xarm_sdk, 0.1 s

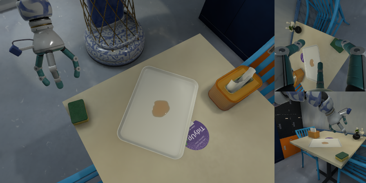R 819 -604 246, 67 -15 -72, -71 15 -69, 92, tips 0 -55 147, 47 27 147, -47 27 147. Camera 1201 -595 780, -37 29 -88, 54 84 5
arm.set_servo_cartesian([819.4, -604.5, 246.2, -136.4, -0.1, -102.4])
arm.set_gripper_position(553)
arm.move_thumb(0.0, -54.6, 146.7)
arm.move_index(46.8, 26.9, 146.6)
arm.move_middle(-46.8, 26.9, 146.6)

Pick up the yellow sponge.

arm.set_servo_cartesian([822.1, -601.3, 243.7, -136.4, -0.1, -102.2])
arm.set_gripper_position(557)
arm.move_thumb(0.0, -54.9, 146.7)
arm.move_index(47.2, 26.9, 146.5)
arm.move_middle(-47.3, 26.9, 146.5)
